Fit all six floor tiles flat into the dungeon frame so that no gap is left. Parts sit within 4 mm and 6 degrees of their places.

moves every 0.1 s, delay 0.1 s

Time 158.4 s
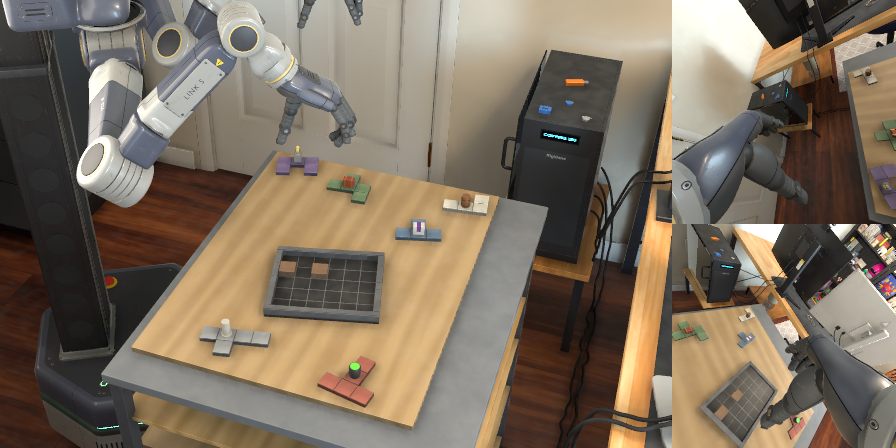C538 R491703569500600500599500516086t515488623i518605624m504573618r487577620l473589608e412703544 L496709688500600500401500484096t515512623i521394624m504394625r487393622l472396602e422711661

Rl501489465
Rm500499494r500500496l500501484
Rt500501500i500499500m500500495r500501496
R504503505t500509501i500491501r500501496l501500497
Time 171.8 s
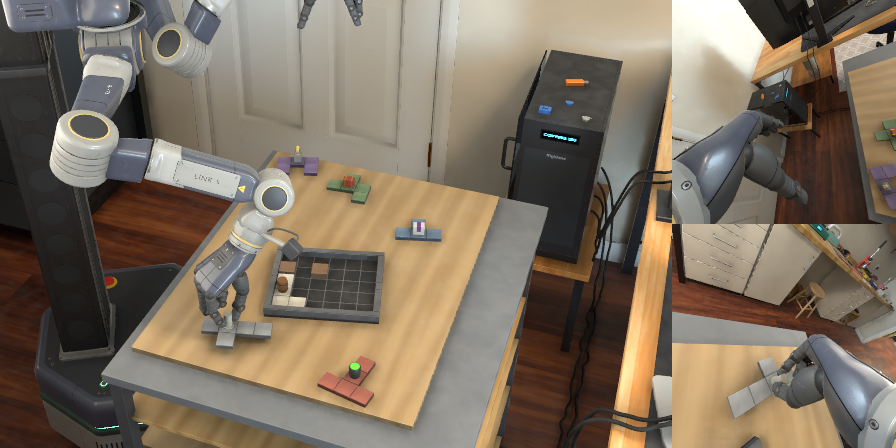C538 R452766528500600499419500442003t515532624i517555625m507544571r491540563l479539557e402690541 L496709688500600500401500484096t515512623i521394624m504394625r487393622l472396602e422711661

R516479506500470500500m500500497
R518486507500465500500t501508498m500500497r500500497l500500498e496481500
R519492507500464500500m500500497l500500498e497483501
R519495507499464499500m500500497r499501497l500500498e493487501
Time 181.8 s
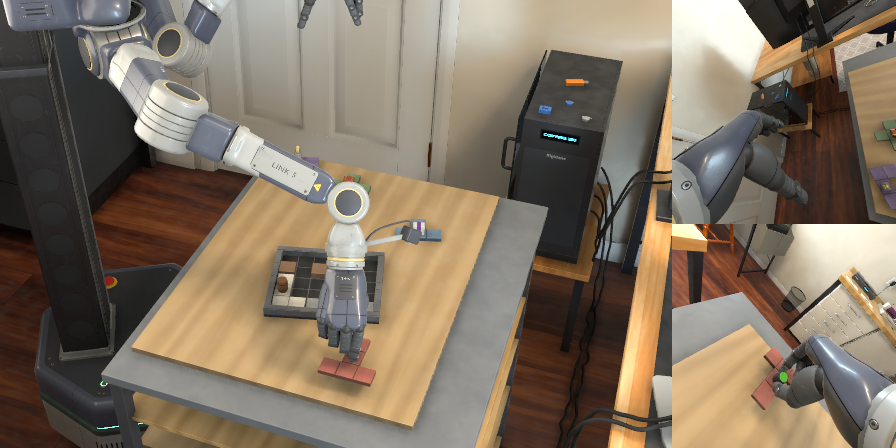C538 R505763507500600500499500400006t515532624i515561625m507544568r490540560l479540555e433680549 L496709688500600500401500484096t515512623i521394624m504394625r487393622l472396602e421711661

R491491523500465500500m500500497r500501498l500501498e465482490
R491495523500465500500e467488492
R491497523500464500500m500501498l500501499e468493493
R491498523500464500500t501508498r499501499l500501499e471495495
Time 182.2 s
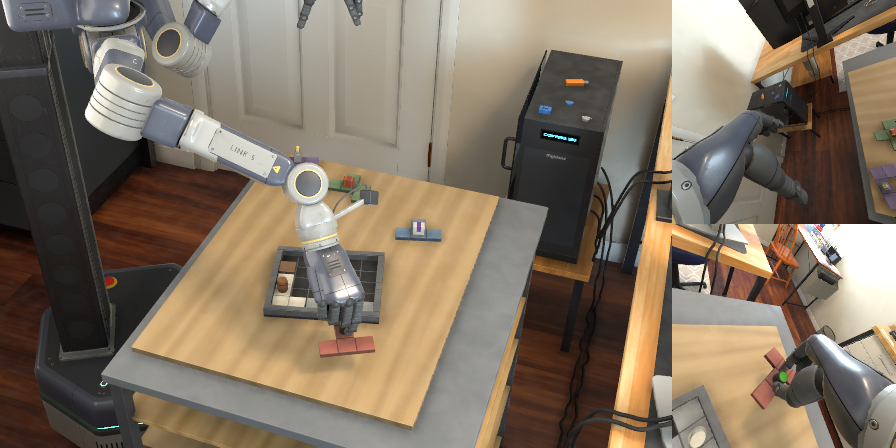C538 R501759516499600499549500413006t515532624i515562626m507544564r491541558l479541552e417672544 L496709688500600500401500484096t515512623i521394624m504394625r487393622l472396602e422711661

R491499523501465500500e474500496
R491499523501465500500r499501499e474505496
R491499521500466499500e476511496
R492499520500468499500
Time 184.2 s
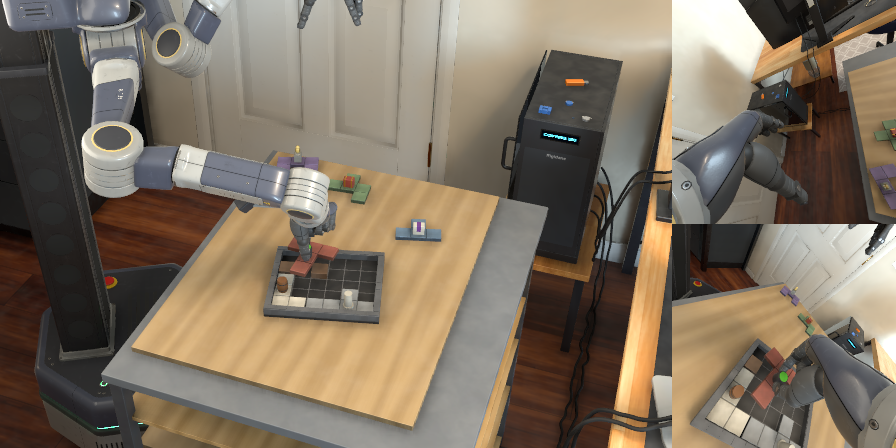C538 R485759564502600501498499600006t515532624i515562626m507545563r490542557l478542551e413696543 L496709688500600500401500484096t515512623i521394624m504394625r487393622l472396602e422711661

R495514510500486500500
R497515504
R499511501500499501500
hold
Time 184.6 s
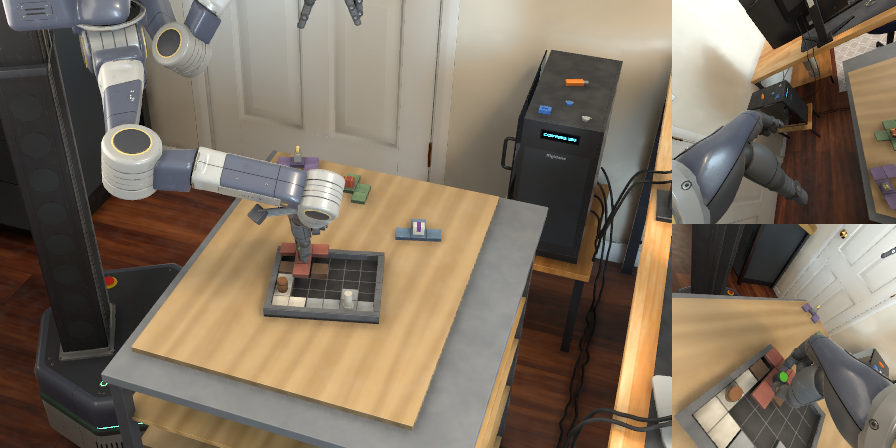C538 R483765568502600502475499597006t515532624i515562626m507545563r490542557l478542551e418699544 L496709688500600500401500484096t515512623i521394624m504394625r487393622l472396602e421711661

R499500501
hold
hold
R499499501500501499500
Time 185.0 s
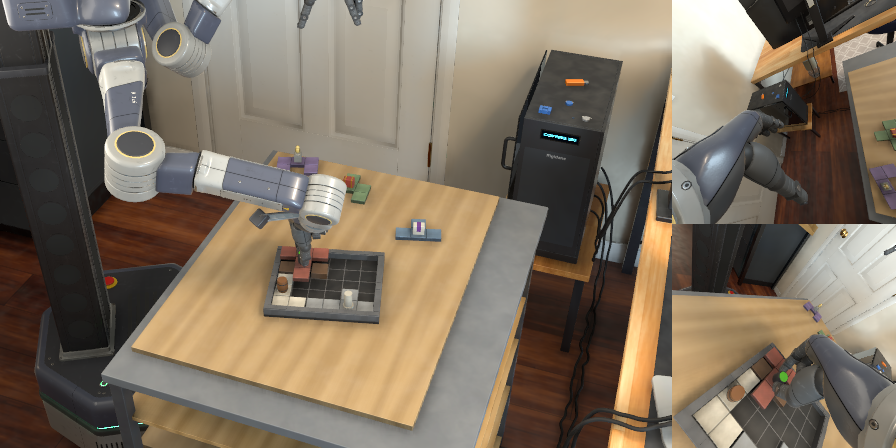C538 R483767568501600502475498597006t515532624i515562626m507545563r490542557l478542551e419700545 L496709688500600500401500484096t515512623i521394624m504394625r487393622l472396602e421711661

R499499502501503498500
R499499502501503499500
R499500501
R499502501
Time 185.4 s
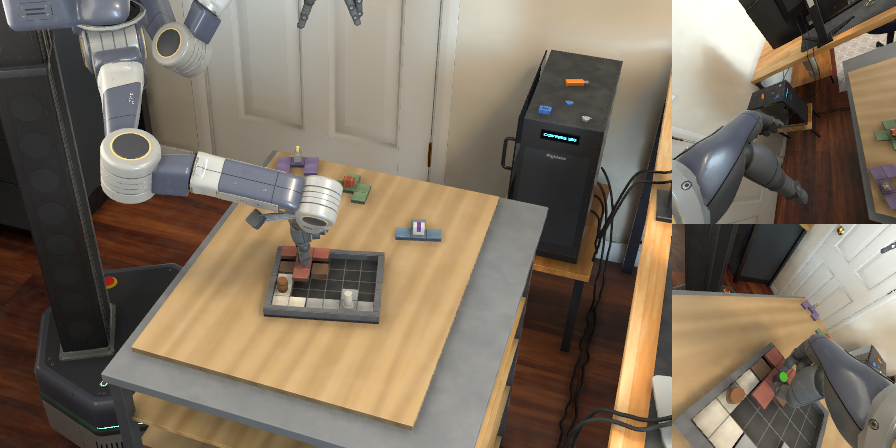C538 R483767568502600503478498598006t515532624i515562626m507545563r490542557l478542551e418701545 L496709688500600500401500484096t515512623i521394624m504394625r487393622l472396602e421711661

R499504501e502500501
R499504501e502500501
R499504501e502501501
R499504501
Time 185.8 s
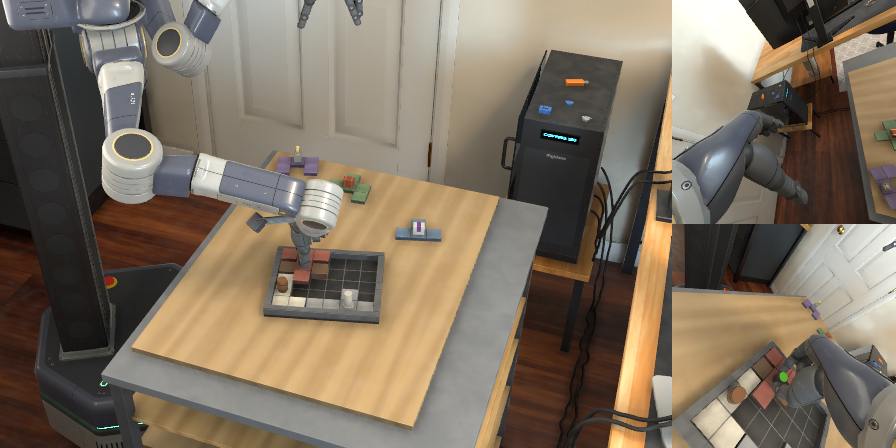C538 R483769568502600503478498598006t515532624i515562626m507545563r490542557l478542551e418701545 L496709688500600500401500484096t515512623i521394624m504394625r487393622l472396602e421711661

R499503501
R499503501
R499503501
R499502501
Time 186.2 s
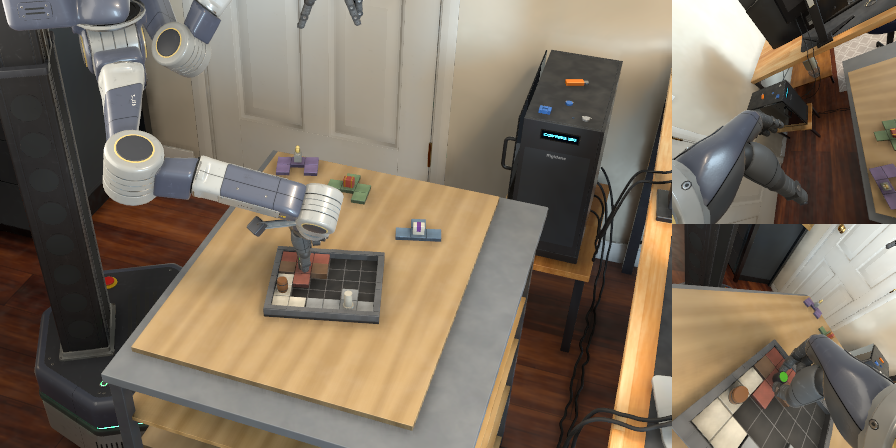C538 R483771569502600503478498598006t515532624i515562626m507545563r490542557l478542551e418702545 L496709688500600500401500484096t515512623i521394624m504394625r487393622l472396602e421711661

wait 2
Rt500505498i501494498
R499501501t500502500i500498500
Rt500499500i500501500
R499499501t500498500i500503500
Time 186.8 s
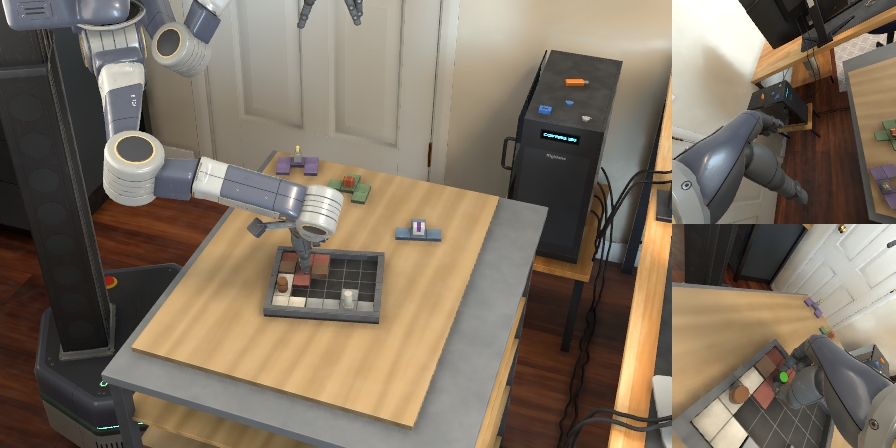C538 R483771569502600503478498598007t515531624i515562626m507545563r490542557l478542551e419702545 L496709688500600500401500484096t515512623i521394624m504394625r487393622l472396602e421711661

R498489501t500497500i500504500
R498477502t500496500i499505500m500500501
R498470512500501500500t500490500i499510500m500498504r500500503l500498504e496486496
R497469525500502500500i500508500m500499507r500499504l500499503e496486496
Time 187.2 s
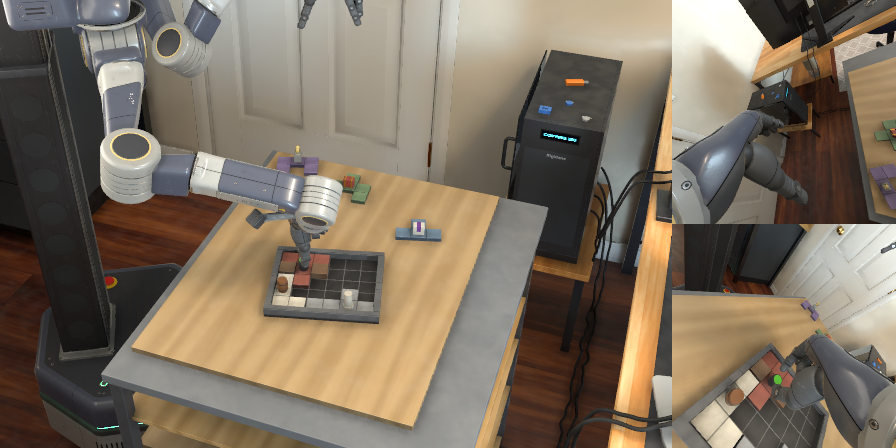C538 R483765569502600503478498598014t515527625i515567626m507544563r490542557l478541551e418701545 L496709688500600500401500484096t515512623i521394624m504394625r487393622l472396602e421711661

R497479541499504500500t500494500r501498504l501497504e495491497
R496491554499505500500m500500506r500499505l501499505e501499500
R495497561500505501500m499500505r500500505e505504502
R495499562500505500500e509503503
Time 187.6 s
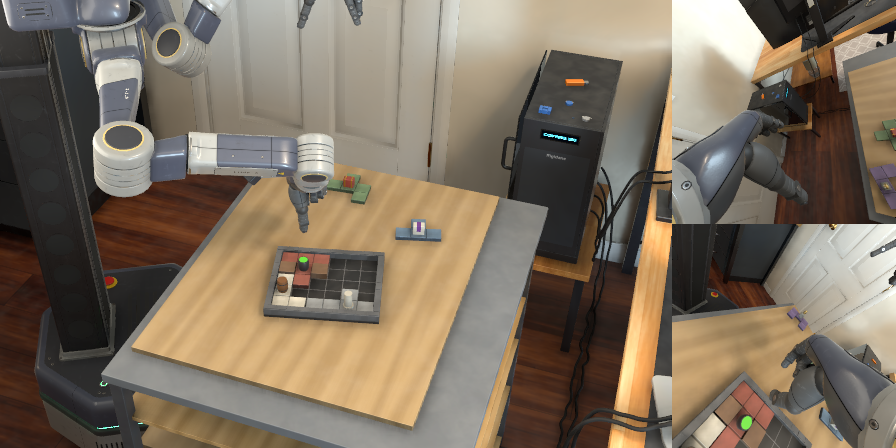C538 R482758585502600501483499599024t515520625i515574626m507543570r490540562l479539556e416697543 L496709689500600500401500484096t515512623i521394624m504394625r487393622l472396602e422711661

R494499561500505500500r500500502e514501504
R494499561500505500500l500500501e519502506
R495499561500505500500e524501508
R495499561500505500500e529499511
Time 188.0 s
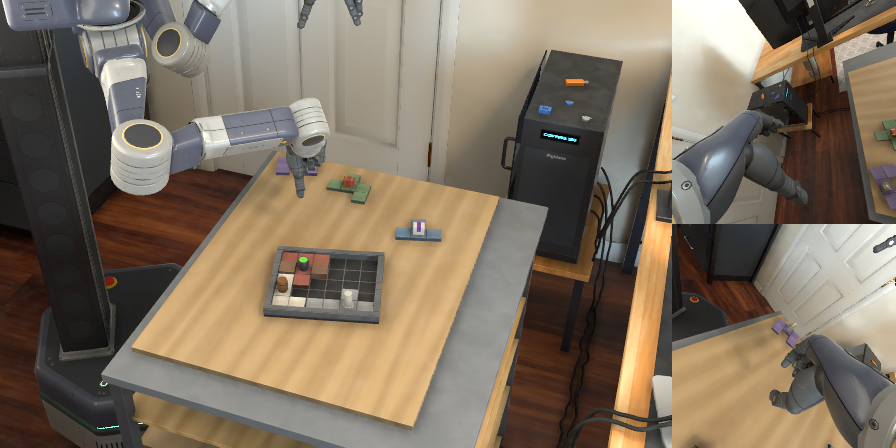C538 R480758616501600500491500600024t515520625i515575626m506543574r490540566l479539559e422697545 L496709688500600500401500484096t515512623i521394624m504394625r487393622l472396602e421711661

R495499561500505500500e534498515
R495500560500505500500e537498519
R495500557500505500500e538495522
R496499553500505500500e537494525
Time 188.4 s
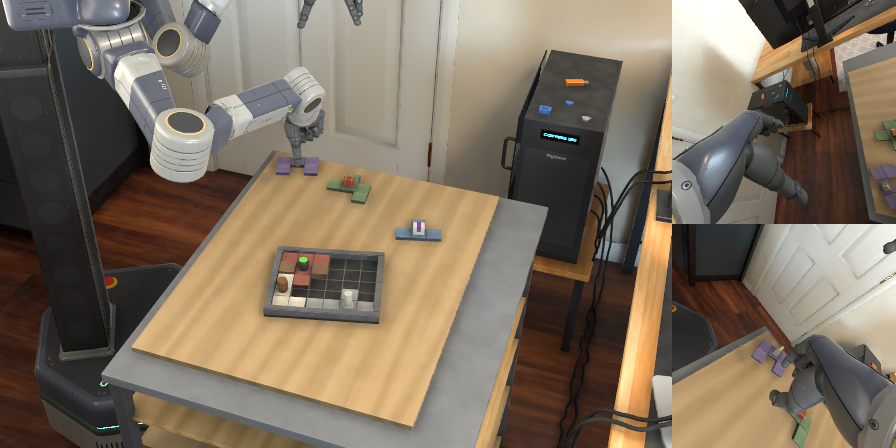C538 R479758639500600500498500600024t515520625i515575626m506543574r490540566l478539560e437696552 L496709688500600500401500484096t515512623i521394624m504394625r487393622l472396602e421711661

R497501545500504500500e531498524
R497504535501503500500e524500522
R498510520
R499513507500501499500
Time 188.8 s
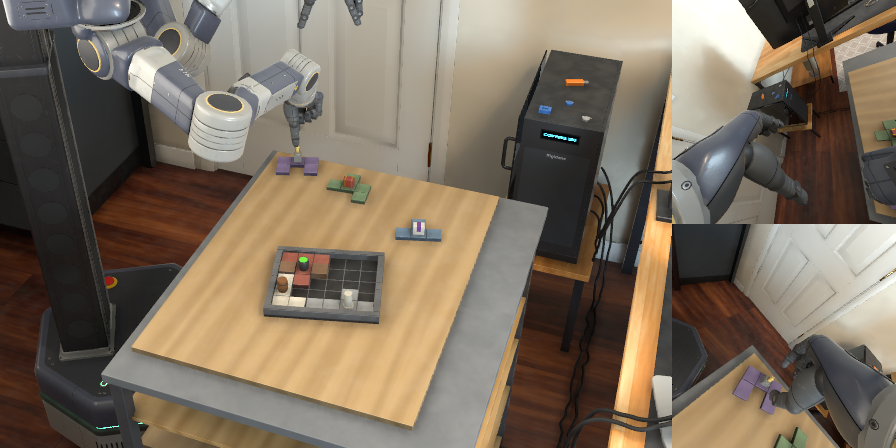C538 R478760660499600500504500600024t515520625i515575626m506543574r490540566l478539560e451694562 L496709689500600500401500484096t515512623i521394624m504394625r487393622l472396602e421711660

R499509501
hold
hold
hold
R499506500t500506500i500493500
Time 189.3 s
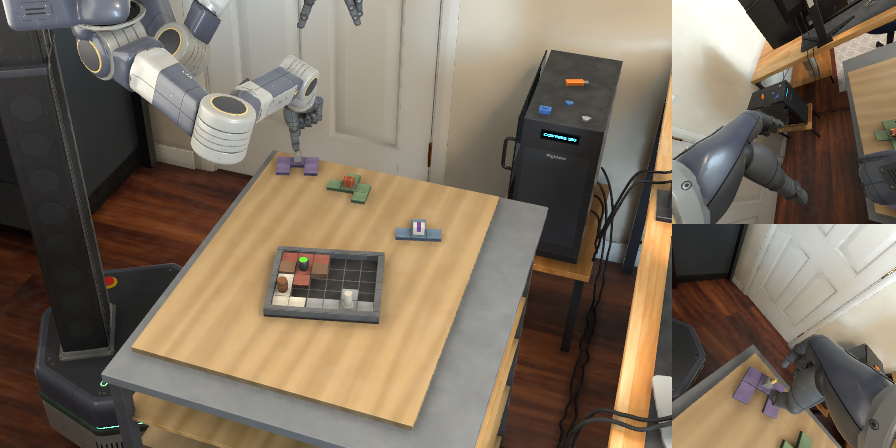C538 R478763660500600500505500600024t515520625i515575626m506543574r490540566l478539560e452696563 L496709688500600500401500484096t515512623i521394624m504394625r487393622l472396602e421711660

R499514500500499500500
R499517500i500493500
R499516501t500505500i500493500
R499513501t500504500i500493500
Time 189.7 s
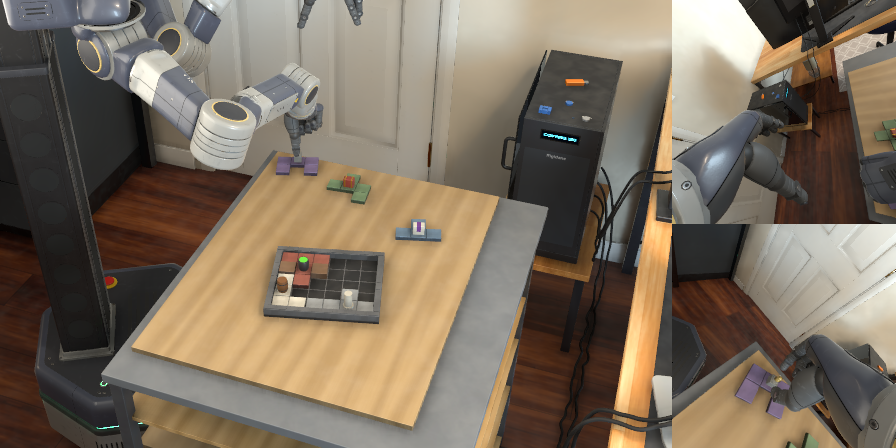C538 R478768660500600500504500600016t515525625i515568626m506543574r490540566l478539560e452699564 L496709688500600500401500484096t515512623i521394624m504394625r487393622l472396602e421711660

R499509501t500505500i500492500e500504501
R499504500t500505500i501492500e500501500
R499501500t500505500i501492500
Rt500505500i501495499
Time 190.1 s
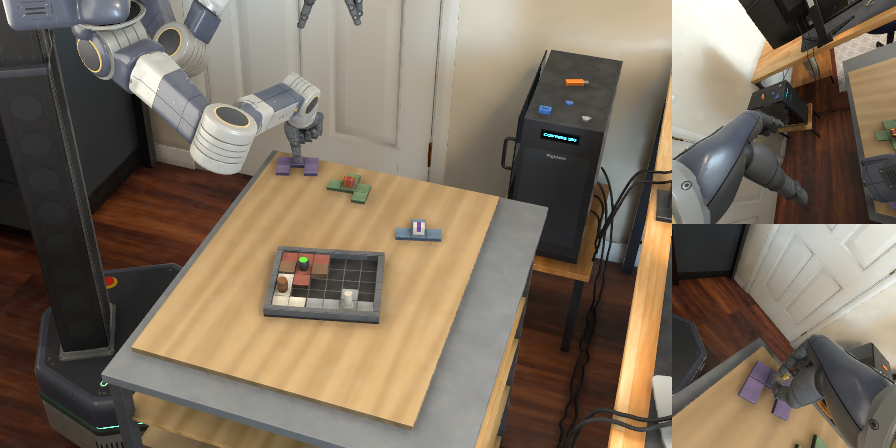C538 R478772660500600500504500600008t515530625i515561626m506543574r490540566l478539560e452701564 L496709688500600500401500484096t515512623i521394624m504394625r487393622l472396602e421711660

Rt500504498i501493497
Rt501509497i502488496m501500497r500500498l501501498
R499500501t501514495i502485494r500500497
Ri502486495m500500497l501500497
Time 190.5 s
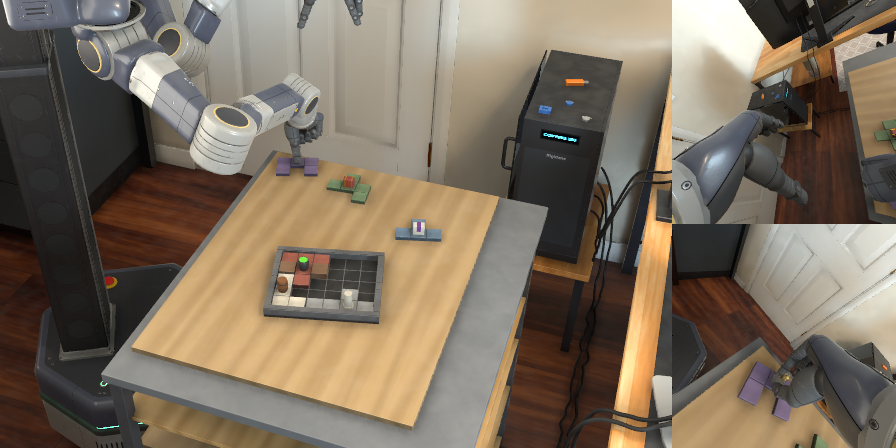C538 R478772660500600500504500600005t515531624i516557626m506543573r490540565l479539559e452701564 L496709688500600500401500484096t515512623i521394624m504394625r487393622l472396602e421711660

Rt501515496i502486495m500500497r500500497l500500497
R499498500t501513496m500500497r500500497
R500490497t502512497i502488496m500500497l500500498
R502481492t502511497m500500497r500500497l501501498
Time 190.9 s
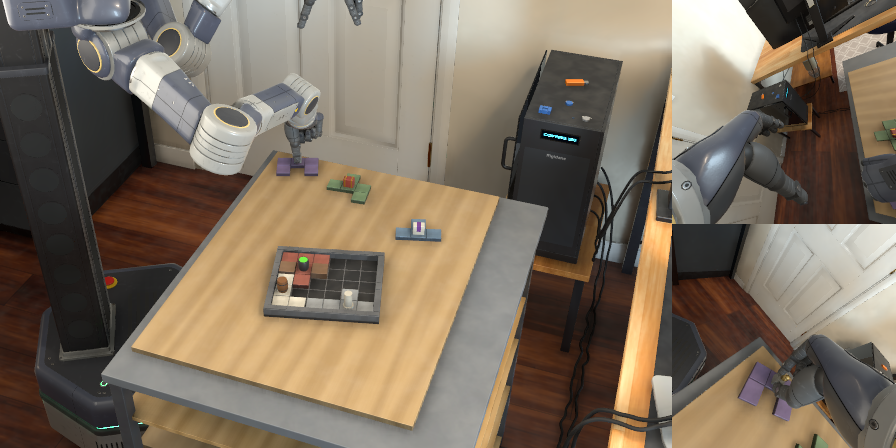C538 R478772659500600500504500600004t515531624i516557626m506543569r490540561l479540555e452701564 L496709688500600500401500484096t515512623i521394624m504394625r487393622l472396602e421711660

R507479478500501500500t502510497i502489496m500500497l501501498e486491484
R512482463m500500497r500501497l500501498e477493478
R516489451501501500500i502490497m500500497l500500498e470498476
R519496444500502500500i501491497r500501498l500500498e468503478
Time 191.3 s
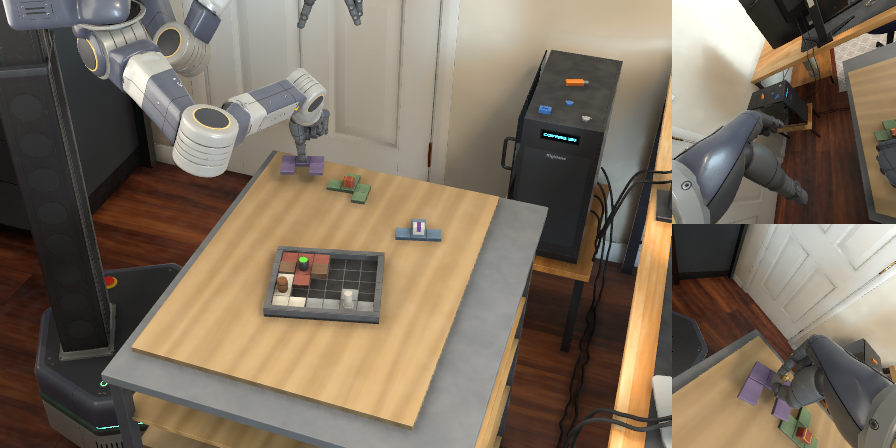C538 R481765650500600500505500600005t515531624i516557626m506544566r490541558l479541553e446698558 L496709689500600500401500484096t515512623i521394624m504394625r487393622l472396602e421711660

R520499442500502500500t501510498m500501498r500501499l500501499e472503483
R520499442500502500500e476503487
R520499442t501509498r499502499e481503491
R519499442499502500500e486503494
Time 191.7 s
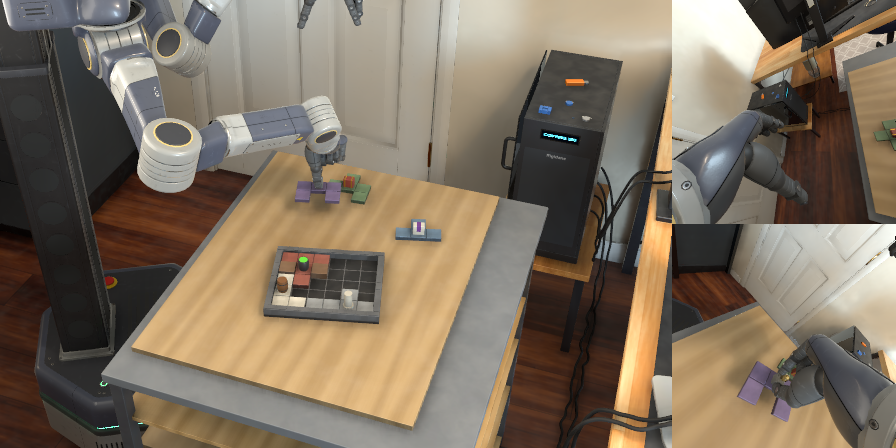C538 R490764624501600501508499600005t515531625i516557626m507545563r490542557l478541551e432699550 L496709688500600500401500484096t515512623i521394624m504394625r487393622l472396602e421711661

R520499442e492502497
R520500442500502500500e498500499
R518500445e503500501
R516500449499501500500e507500503
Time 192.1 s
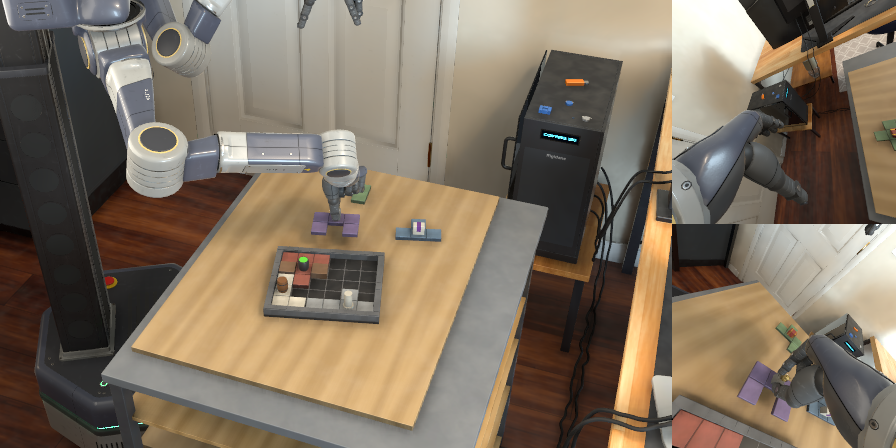C538 R500764595500600502511498599005t515531625i516557626m507545563r490543556l478542551e427700548 L496709688500600500401500484096t515512623i521394624m504394625r487393622l472396602e421711661

R514501457499501500500e509499504
R512503465499502500500e511500505
R509504476e510502505
R505506485e508504505
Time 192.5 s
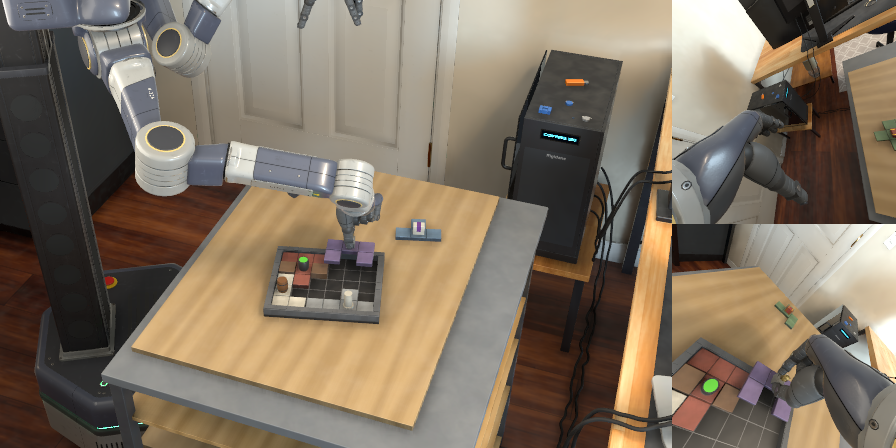C538 R506765577500600502513498599005t515531625i516557626m507545563r490543556l478542551e430700549 L496709688500600500401500484096t515512623i521394624m504394625r487393622l472396602e421711661

R501504494e505502503
hold
R499499500
hold
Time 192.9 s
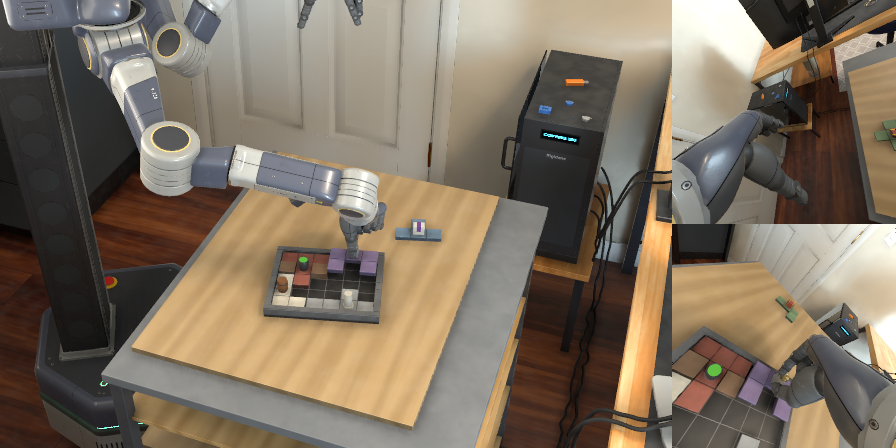C538 R507767574500600501513499599005t515531625i516557626m507545563r490543556l478542551e432701550 L496709688500600500401500484096t515512623i521394624m504394625r487393622l472396602e421711661

hold
hold
R498499502498498500500
R498499502496497500500
R499500502497498500500
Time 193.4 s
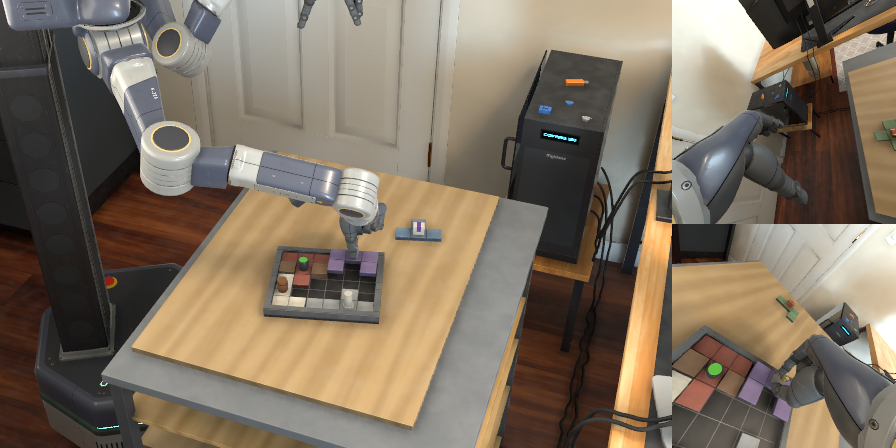C538 R507767574500600501513499599005t515531625i516557626m507545563r490543556l478542551e432701550 L496709688500600500401500484096t515512623i521394624m504394625r487393622l472396602e421711661

hold
R499502501
R499504501
R499504501
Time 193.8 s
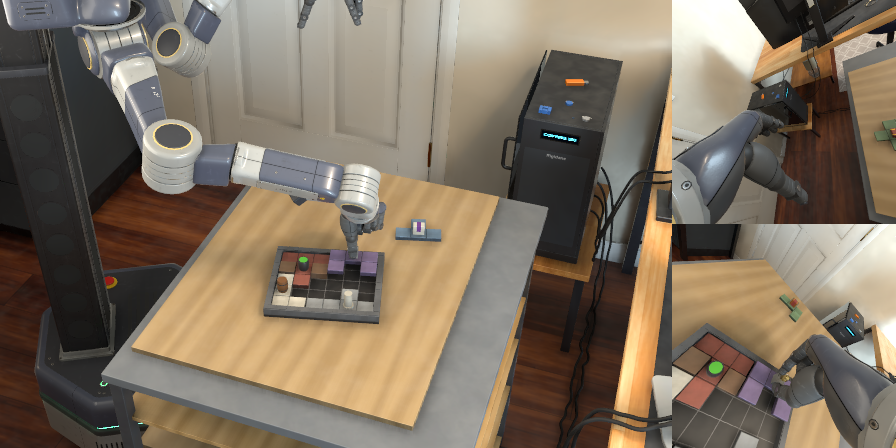C538 R507768574500600498510502599005t515531625i516557626m507545563r490543556l478542551e433700550 L496709688500600500401500484096t515512623i521394624m504394625r487393622l472396602e421711661

R499504501
R499503501
R499502502
R499501502499500500500
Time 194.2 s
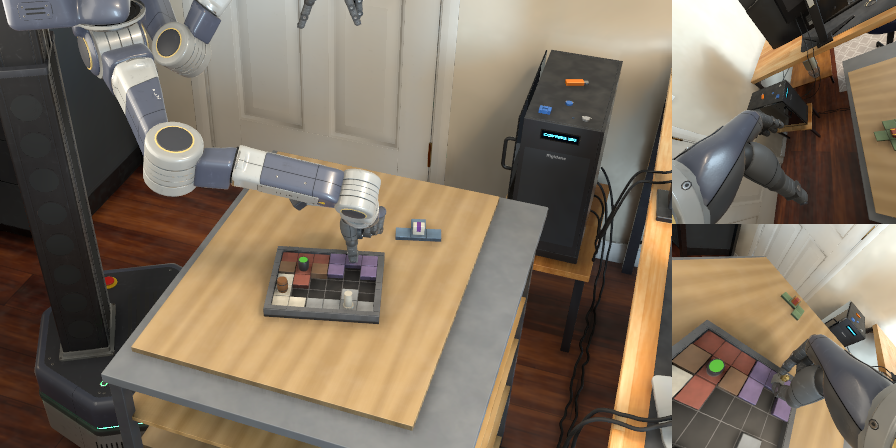C538 R507770574500600498510502599005t515531625i516557626m507545563r490543556l478542551e433702551 L496709688500600500401500484096t515512623i521394624m504394625r487393622l472396602e421711661

R499501501
R499501501
R499502501
hold
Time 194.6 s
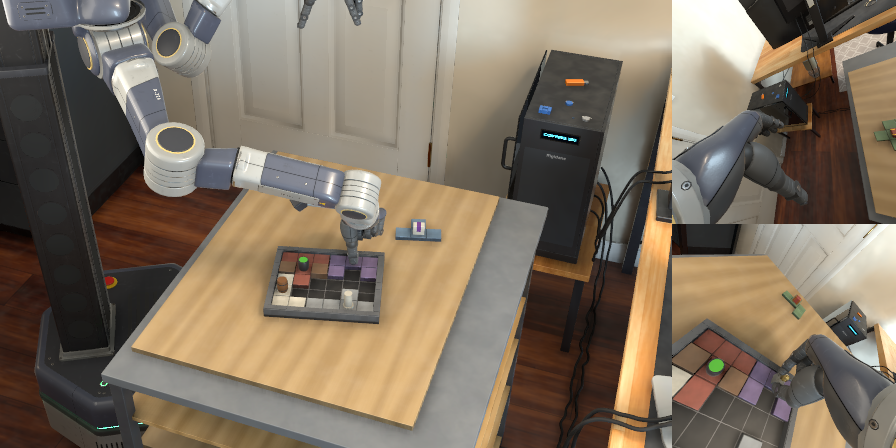C538 R507771575500600497510503599005t515531625i516557626m507545563r490543556l478542551e433702551 L496709688500600500401500484096t515512623i521394624m504394625r487393622l472396602e421711661

hold
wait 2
Re500512503
Re499522506
Re499523507
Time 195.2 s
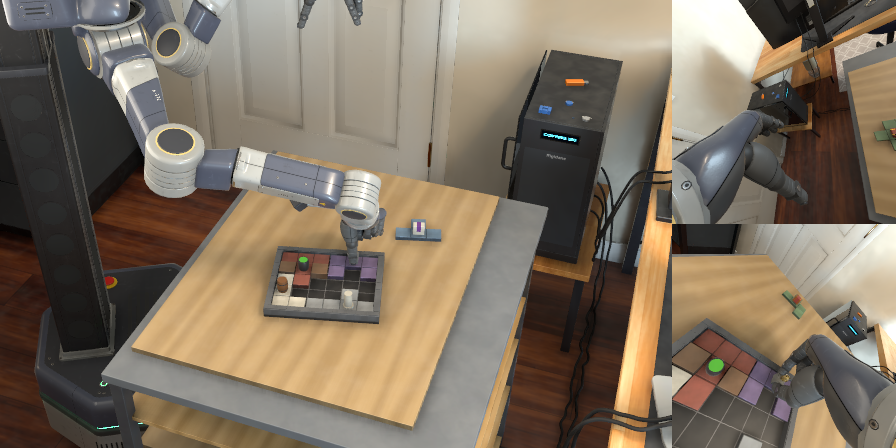C538 R507771575500600497510503599005t515530625i516557626m507545563r490543556l478542551e433704551 L496709688500600500401500484096t515512623i521394624m504394625r487393622l472396602e421711661

Re500521508
Re501522510
Re502521511
Rt500508498i501494498e502519511
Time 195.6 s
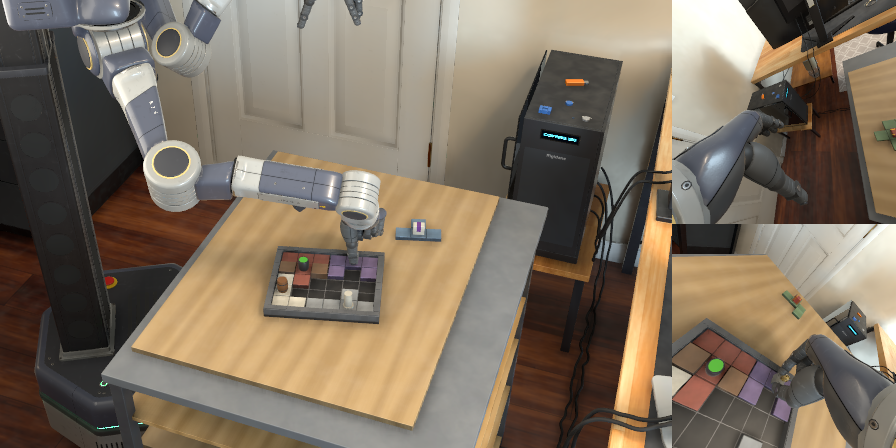C538 R507771575500600497510503599005t515530625i516557626m507545563r490543556l478542551e432714555 L496709689500600500401500484096t515512623i521394624m504394625r487393622l472396602e421711661

Rt500503499i500498499
R499501501t500499500i500501500
Rt500498500i500502500
R499500500t500497500i499503500
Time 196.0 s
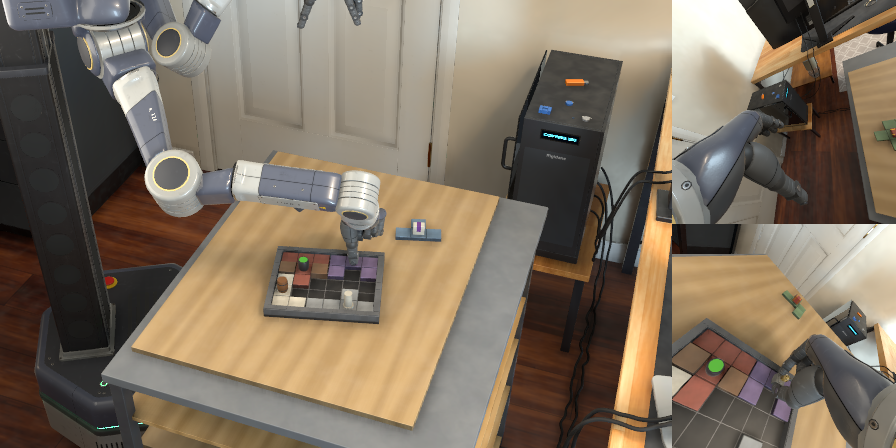C538 R507771575500600497510503599007t515529625i516557626m507545563r490543556l478542551e432719557 L496709688500600500401500484096t515512623i521394624m504394625r487393622l472396602e421711661

R499491500t500496500i499505500
R499479501t500489500i499517500m500498503r500498503l500500502
R498466501t500489500i499517500m500499507r501497504l501498505
R498461504500503500500t500494500i500512500m500500506r500498506l500499503
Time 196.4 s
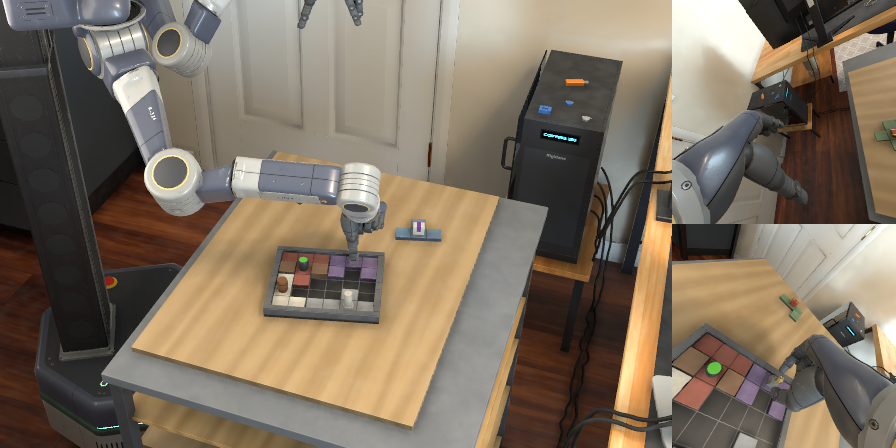C538 R507765575500600497510503599019t515522625i515568626m507543565r490542558l478542553e432717556 L496709688500600500401500484096t515512623i521394624m504394625r487393622l472396602e421711661

R498468518501513500500m500500506l501497504
R498480531501524500500m500500505l501498503
R498490538500530500500r500500502
R497496540500532500500r500500502l500500502
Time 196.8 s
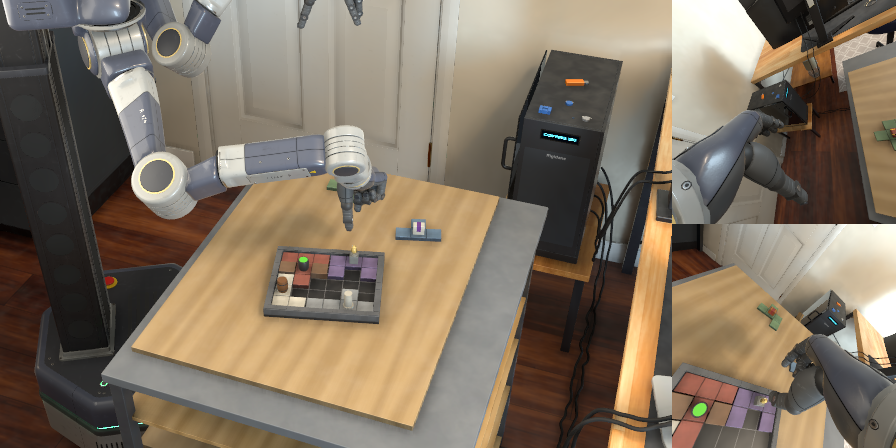C538 R507754582500600497529503596027t515518625i515576626m507543572r490540563l479539557e428718554 L496709688500600500401500484096t515512623i521394624m504394625r487393622l472396602e421711661

R497499540501533500500m500500501r500500502
R498500540501533500500r500500502
R498499541501532499500
R497499541501532499500
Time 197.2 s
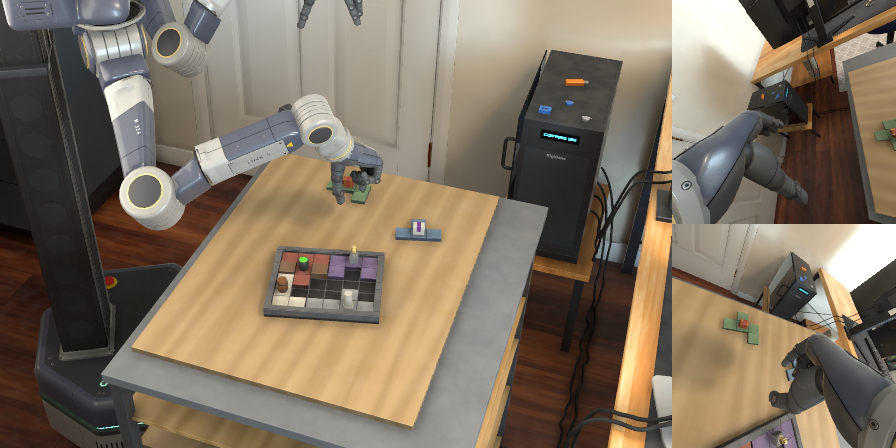C538 R506754601498600498575503566027t515518625i515576626m507543574r490540565l478539559e421726557 L496709688500600500401500484096t515512623i521394624m504394625r487393622l472396602e421711661

R497499541501533499500
R498499541501533499500
R498499541500533499500
R498501540500532499500
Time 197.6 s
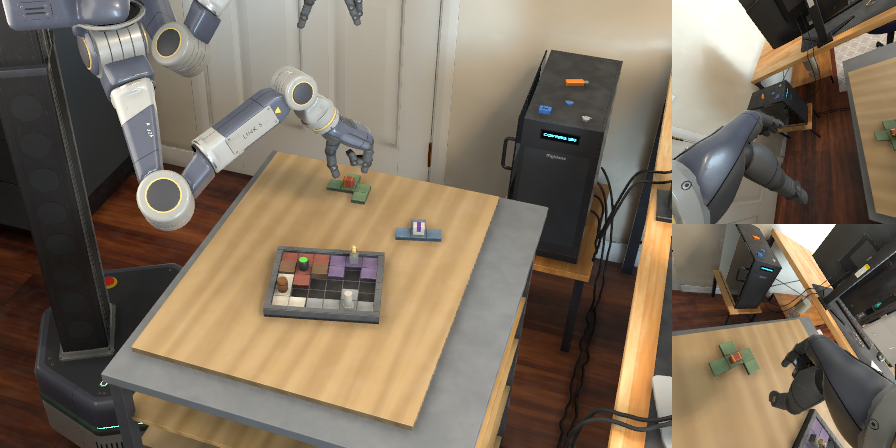C538 R506753619499600500597501523027t515518625i515576626m507543574r490540566l478539559e425732563 L496709688500600500401500484096t515512623i521394624m504394625r487393622l472396602e421711661

R498504537500530499500e534504529
R498508532500527500500e531503530
R498516523500520500500e517506524
R498522514500512500500e504509516
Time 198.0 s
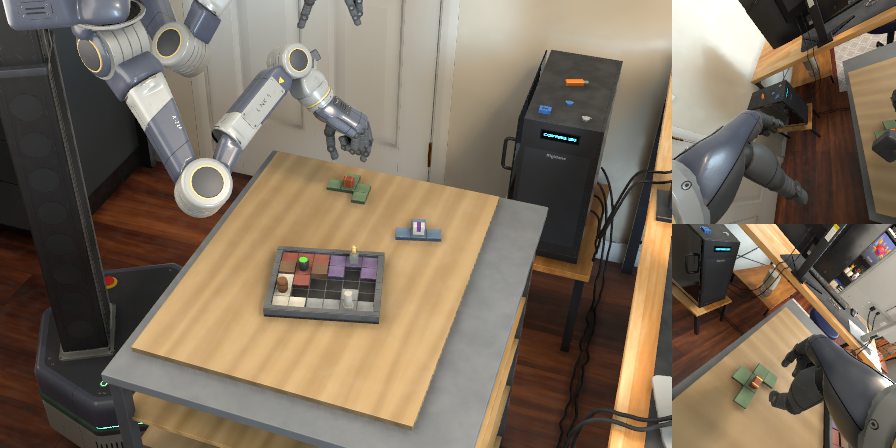C538 R505756634500600500598500481027t515518625i515576626m507543574r490540566l478539559e439735576 L496709689500600500401500484096t515512623i521394624m504394625r487393622l472396602e421711661

R498521506e496509507
R499516502e494506502
R499509501500500499500
hold
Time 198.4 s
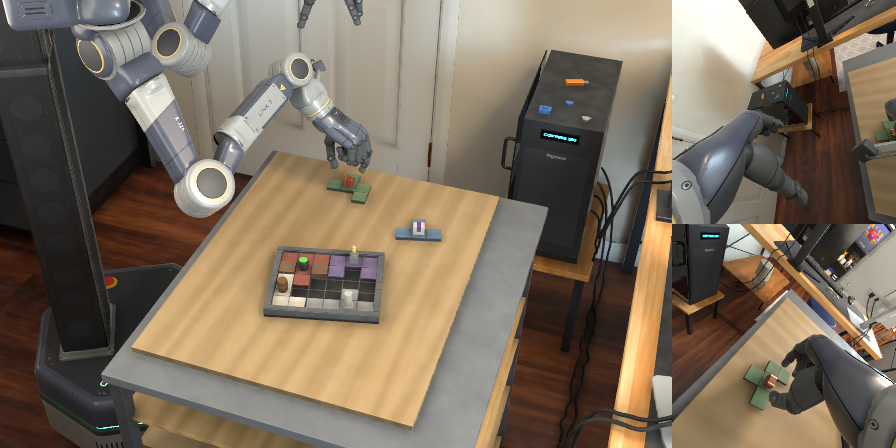C538 R505764636500600500597500474027t515518625i515576626m507543574r490540566l478539559e439738580 L496709688500600500401500484096t515512623i521394624m504394625r487393622l472396602e421711660

hold
hold
R500505500t500506500i500494500
R500510500
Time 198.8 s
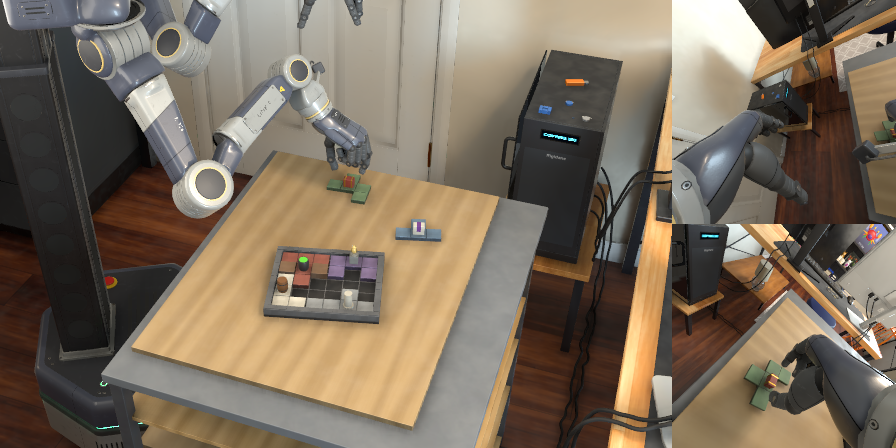C538 R505765636500600500597500474026t515518625i515576626m507543574r490540566l478539559e438738580 L496709689500600500401500484096t515512623i521394624m504394625r487393622l472396602e421711660

R499513500500500501500t500506500i500494500
R499512501t500505500i500494500
R499509501t500505500i500494500
R499506500t500505500i500494500
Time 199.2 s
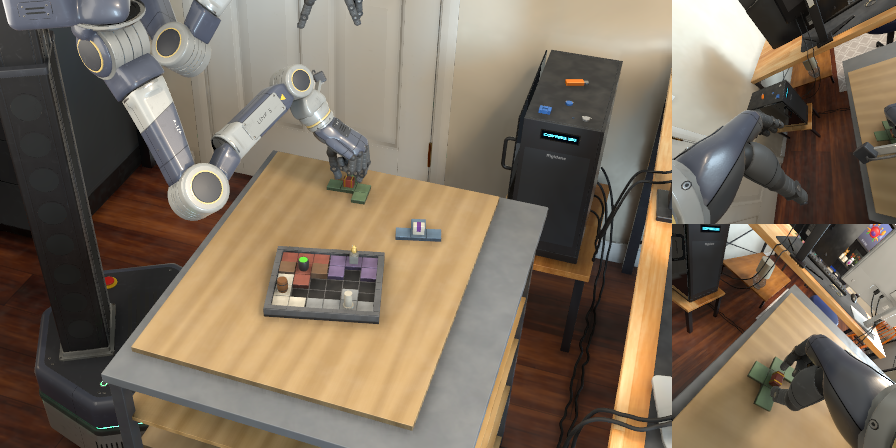C538 R505771636499600500597501474015t515526625i515568626m507543574r490540566l478539559e436740581 L496709688500600500401500484096t515512623i521394624m504394625r487393622l472396602e421711660

R499503500t500506500i500493500
R499501501t500505500i501493500
R499500501t500502499i500497499
Rt500507497i501492497m500500499r500500499
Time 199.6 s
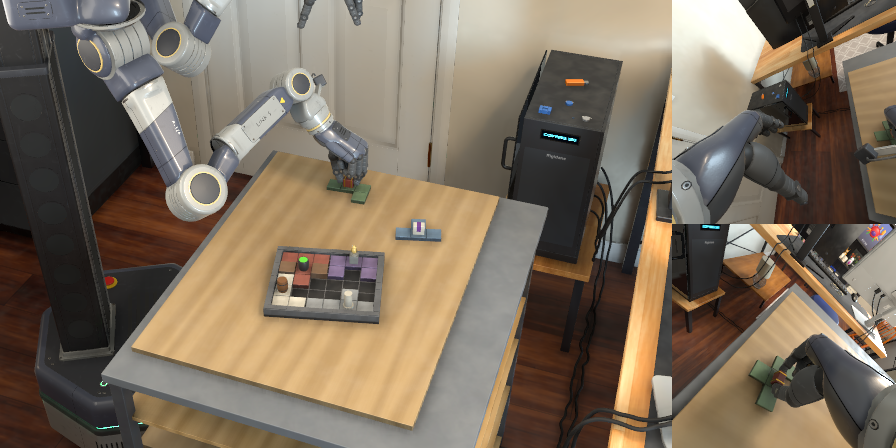C538 R505772636500600500597500474009t515529625i515563627m507543574r490540566l478539559e435741581 L496709688500600500401500484096t515512623i521394624m504394625r487393622l472396602e421711660

Rt501512496i502488496m500500497r500500497l501501498
Rt501515496i502486496
Ri502487496m500500497r500500497l501501497
Rm500500497r500500497
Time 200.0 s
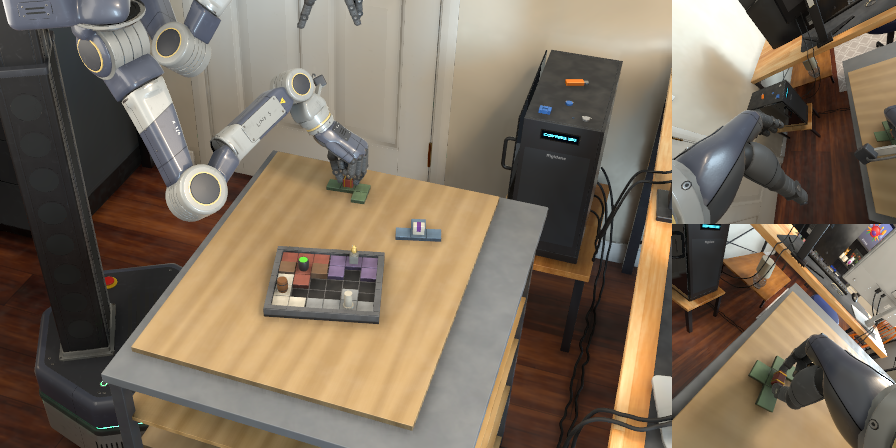C538 R505773636499600500597501474008t515530624i515562626m507543571r490540563l479539557e435741581 L496709688500600500401500484096t515512623i521394624m504394625r487393622l472396602e421711661

R499498500t501513497m500500497l500500498
R499489500t501511497i502489496m500500497r500500497l500500498
R499478499i502490497m500500497l500500498e510492497
R499467494t501510497m500500497r500501497l500501498e513487494
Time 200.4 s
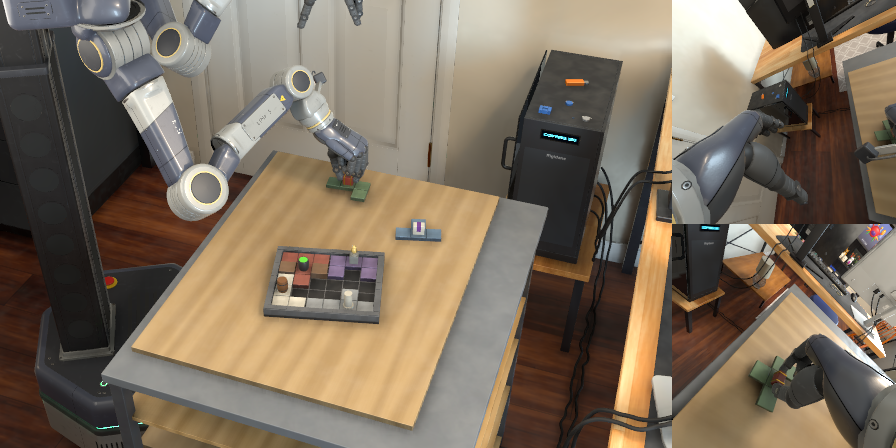C538 R505770636499600500597501474008t515530625i515562626m507544568r490540560l479540554e436741581 L496709688500600500401500484096t515512623i521394624m504394625r487393622l472396602e421711661

R499461486i501491497m500500497l500501498e510486490
R499463470500498500500t501509498m500500497r500501498l500501498e498487481
R500470455500497500500m500501498r500501498e485490473
R500482445500497500500m500501498l500501499e472496472
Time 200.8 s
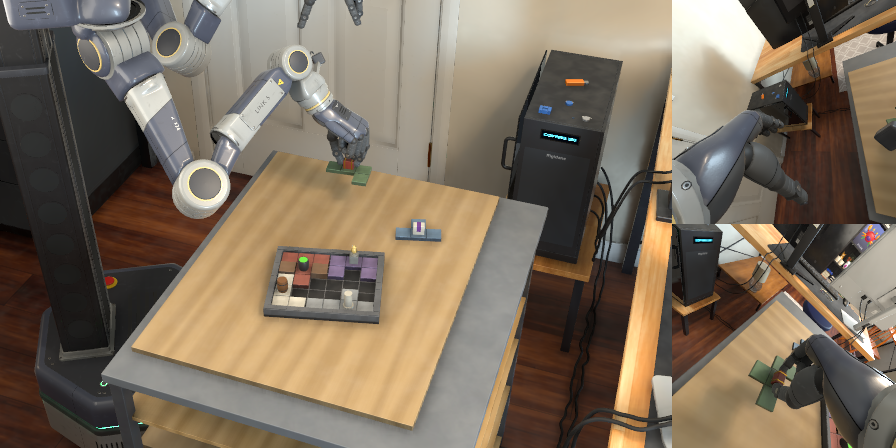C538 R505754626500600500597500476008t515530624i515562625m507544564r490541557l478541552e438735575 L496709689500600500401500484096t515512623i521394624m504394625r487393622l472396602e421711660

R499493441499497499500e464499474
R499498440499496499500t501509498i501492498r500501500e462500478
R499499441500496500500e464499482
R500499441500497500500e468497485
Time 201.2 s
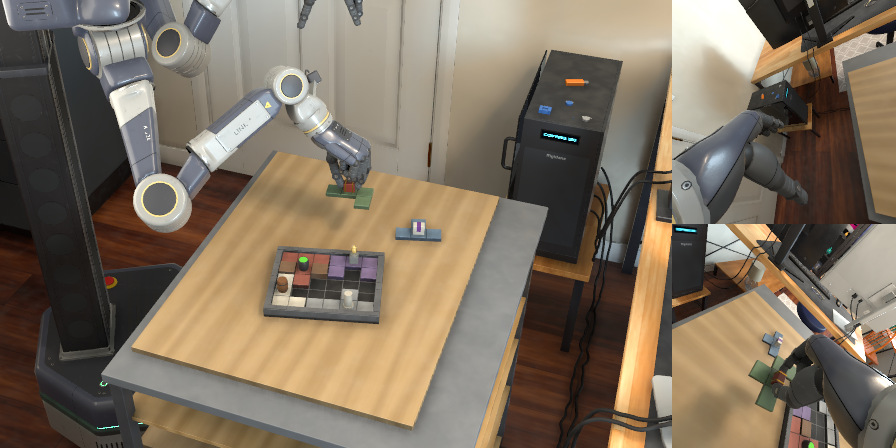C538 R505751603500600500598500480009t515530625i515562625m507545563r490542556l478542551e424734564 L496709688500600500401500484096t515512623i521394624m504394625r487393622l472396602e421711660

R500499440500497500500m500500501e472495487
R500499440500497499500e476494489
R499500442499497499500e481493490
R499506448499497499500e485496494
